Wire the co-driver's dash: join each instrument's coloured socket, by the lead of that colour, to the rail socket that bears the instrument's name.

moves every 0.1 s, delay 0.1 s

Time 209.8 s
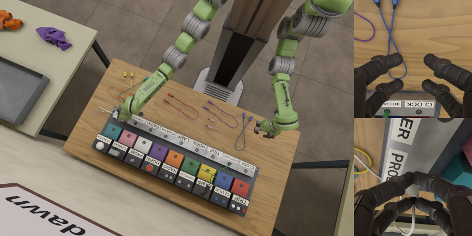C576 R418792324454589503494500400000t518496646i518505646m482510645r482491645e498725380 L614770298500600500592500460024t518520647i518480647m482480647r482520647e627728370

hold
hold
R501502501
hold
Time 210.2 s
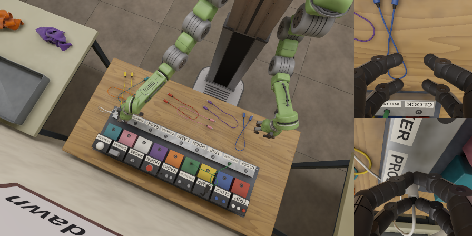C576 R419793325454589503494500400000t518496646i518505646m482510645r482491645e498725380 L614770298500600501592500460024t518520647i518480647m482480647r482520647e627729370

hold
hold
R502503502
R502506502
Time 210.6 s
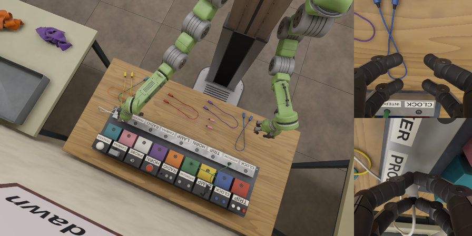C576 R419793325454589503494500400000t518496646i518505646m482510645r482491645e498725380 L614770298500600501592500460024t518520647i518480647m482480647r482520647e627729370

R502509502
R502512502
R502513502
R502514502m500467479
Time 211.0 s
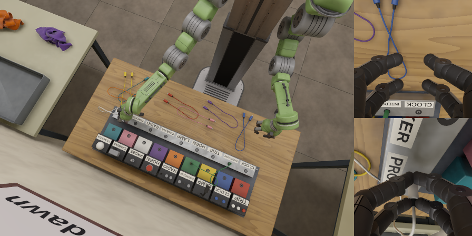C576 R419794325453588503494500400000t518496646i518505646m482510645r482491645e498725380 L614770298500600500592500460024t518520647i518480647m482480647r482520647e627728370

R502511502
R502510502r500534478
R502505502500499498500
R502500502
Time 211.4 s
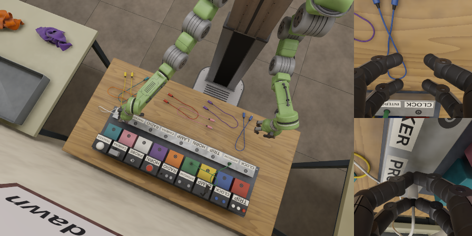C576 R419795325453588503494500400000t518496646i518505646m482509644r482490645e498725379 L614770298500600500592500460024t518520647i518480647m482480647r482520647e627729370

R502498502
R501496502
hold
R502496501
